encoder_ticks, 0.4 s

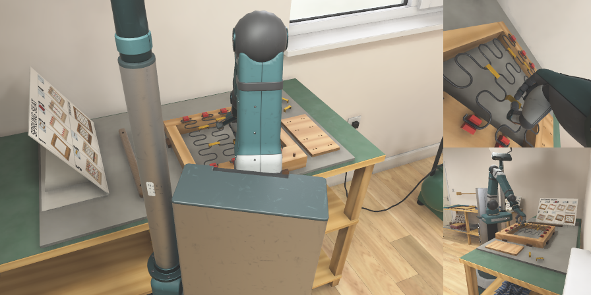R joints -12 5 138 3 -20, 464 88 92, 3 -20 -98, 88 46 -7, 2, tips 17 31 107, 19 52 108, 6 44 69. Torso joints 569. Base. Camera -540 -33 830, 78 14 -61, 17 -99 -1
1913,2109,3613,2080,1821,2,17,31,107,19,52,108,6,44,69,569,0,0,2048

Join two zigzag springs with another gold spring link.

1915,2125,3609,2076,1844,0,18,32,106,19,50,107,6,44,70,569,0,0,2048
